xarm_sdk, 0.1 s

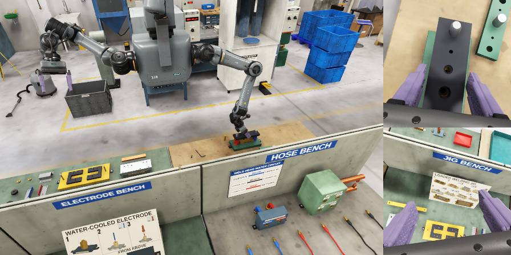R 301 -520 1602, 59 -1 -81, 34 -90 26, 94. L 136 560 961, -1 55 -83, 100 1 0, 63. Base. Camera 1314 -128 2072, -77 17 -62, 24 97 -3
right.set_servo_cartesian([301.0, -520.3, 1602.2, 162.0, -32.0, 30.7])
right.set_gripper_position(850)
left.set_servo_cartesian([136.0, 559.9, 961.2, -180.0, -33.5, 90.6])
left.set_gripper_position(569)
base.move(0.0, 0.0, 0.0)

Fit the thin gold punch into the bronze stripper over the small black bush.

right.set_servo_cartesian([301.0, -520.3, 1602.5, 162.0, -32.0, 30.7])
left.set_servo_cartesian([136.8, 558.8, 977.2, -180.0, -33.5, 90.1])
base.move(-0.1, -0.1, 0.0)
